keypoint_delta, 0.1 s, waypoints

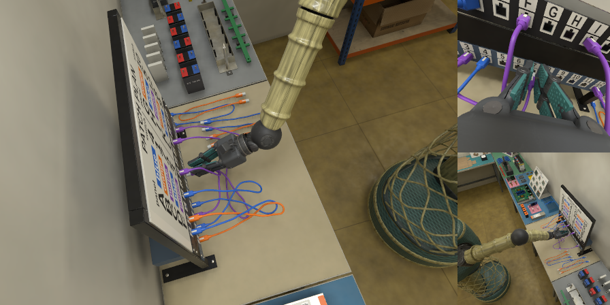R -190 808 376, -91 34 -24, -25 1 97, 12. Base. Camera 1757, -10 88 46, 99 12 0

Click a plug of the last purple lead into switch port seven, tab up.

R492501497496498512503498488 B500500500
